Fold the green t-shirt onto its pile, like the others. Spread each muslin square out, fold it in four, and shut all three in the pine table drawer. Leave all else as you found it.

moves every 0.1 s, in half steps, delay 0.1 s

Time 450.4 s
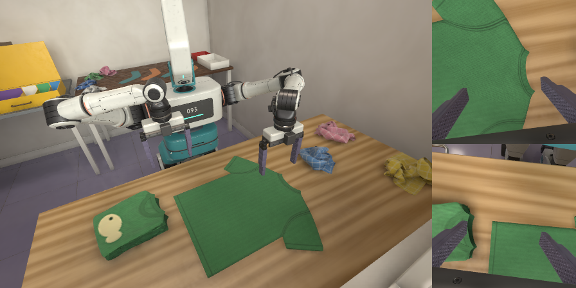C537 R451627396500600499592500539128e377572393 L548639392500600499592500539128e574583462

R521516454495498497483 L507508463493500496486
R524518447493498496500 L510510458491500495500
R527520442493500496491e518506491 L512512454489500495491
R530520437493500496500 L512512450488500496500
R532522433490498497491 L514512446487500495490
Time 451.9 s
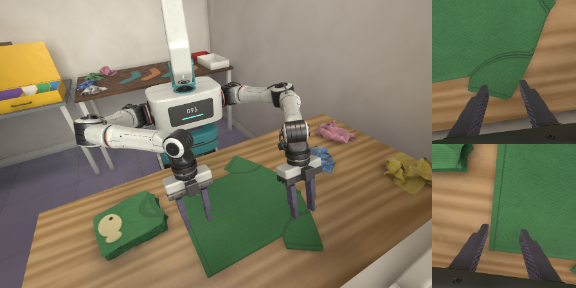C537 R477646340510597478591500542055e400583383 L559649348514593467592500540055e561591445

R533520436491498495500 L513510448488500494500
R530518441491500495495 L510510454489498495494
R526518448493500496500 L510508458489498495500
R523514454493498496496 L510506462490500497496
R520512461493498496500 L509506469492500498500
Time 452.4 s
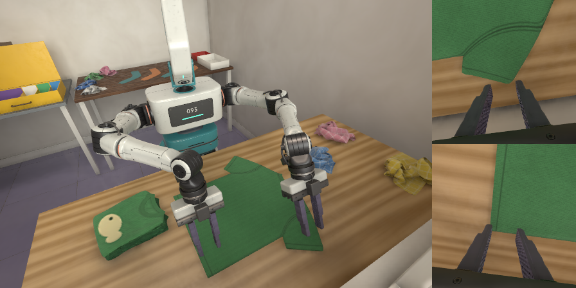C537 R485652324513595472590500543038e411590381 L562652335519589458591500540038e555595439

R516510468 L506504474493500496500
R510506480 L503502486
hold
R500498500497500501500
hold
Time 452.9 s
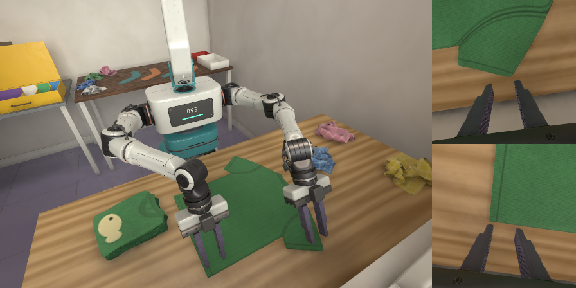C537 R488653318515594470590500543038e417593381 L563653330520587454592500540038e552598436

hold
R501504498 L501504498
R501510498 L501510498
R502518496 L500518500
R502524496 L502524501
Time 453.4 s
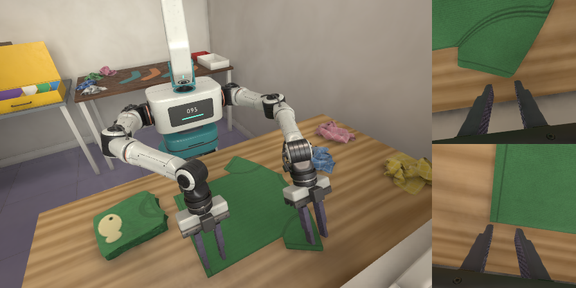C537 R488655318514594469590500543038e417593381 L563654330520587454592500540038e552598436

R503528495 L503528499
R501530494 L503532499
R501530494 L503530499
R501526494 L504526502
R503518495 L504518502
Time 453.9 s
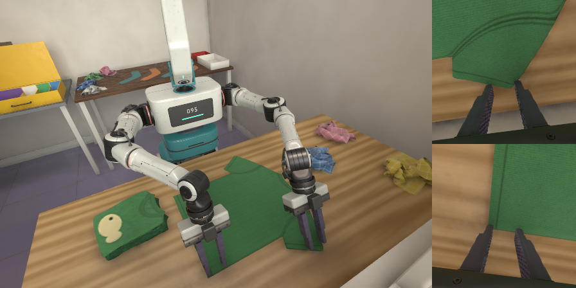C537 R489662316514594469590500543038e418597381 L564662330520587454592500540038e552602436

R502512496 L503512499
R500506500
R500506500
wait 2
R502506501500500500495 L500506500500500500495
R502506501500500500490 L500504500500500500490
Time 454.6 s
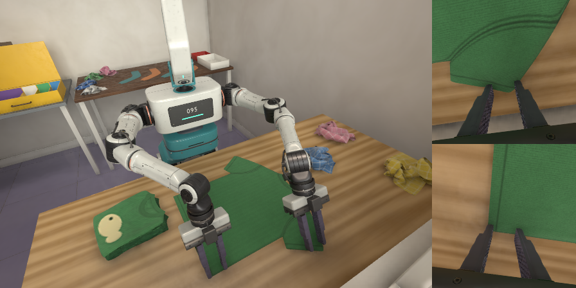C537 R489664316514594469590500543038e418598381 L564664330520586454592500540038e553603436

R504506502
R504506502503500499490 L500504500502500501490
R504506502503500499491 L500504500502500501496
R504504502500500500490 L500504500500500500490
hold
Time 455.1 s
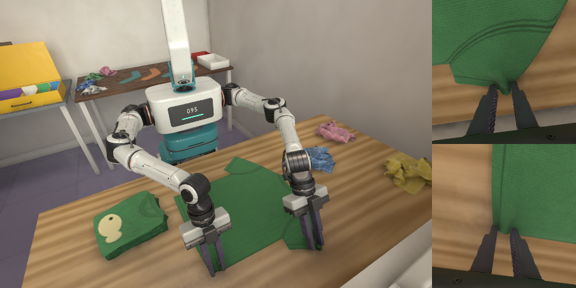C537 R489664316515594469590500543023e419598381 L564664330520586454592500540024e553603436

R504504502500500500495 L502504501502500501495
hold
R504504502502500501493 L500504500501500498493
R504504502502500501493 L500504500501500498493
R504504502
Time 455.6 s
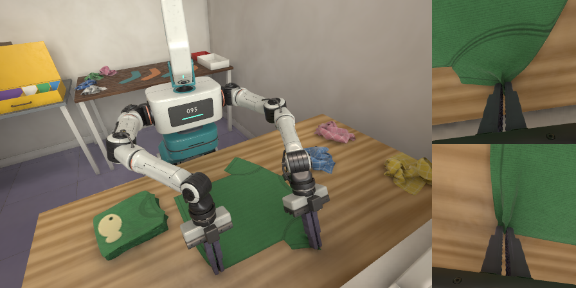C537 R490664316515594469590500543005e419598381 L564663330520586454592500540004e553603436

hold
hold
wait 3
R502500501498500499500 L501496503
R501498503496500498500 L499488506498500499500
R498494504495500497500 L496482507
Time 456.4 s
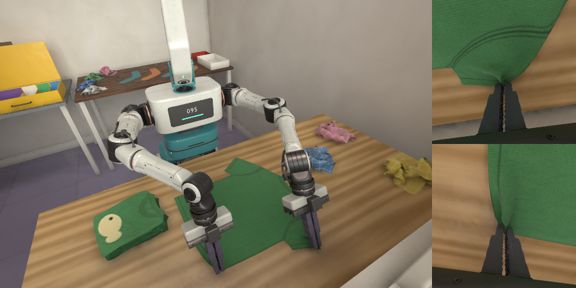C537 R491664317515594468590500543005e419598381 L564663330520586454592500540004e553603436

R496488504495500497500 L495478509496500500500
R496486504495500497500 L495474511
R497486505493500496500 L495470515496500498500
R496486507491500495500 L491470518496500498500e520468523
R494484508491500495500 L489470521495500497500e521468524
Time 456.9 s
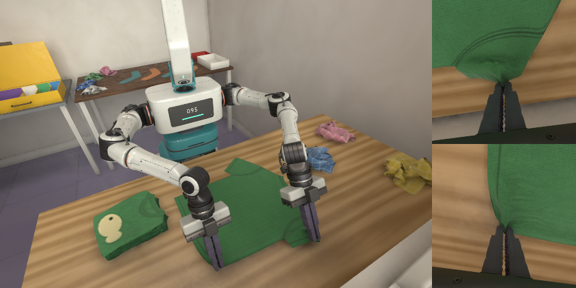C537 R490661318517591463590500543005e414595380 L563657333521585451592500540004e558598441

R495482511493500496500 L487468525495500497500
R494484512491500495500e471478503 L487468529496500498500
R493484514491500495500 L486466533496500498500
R489482517491500495500 L481468537495500497500
R491484518489500495500 L479470541495500497500
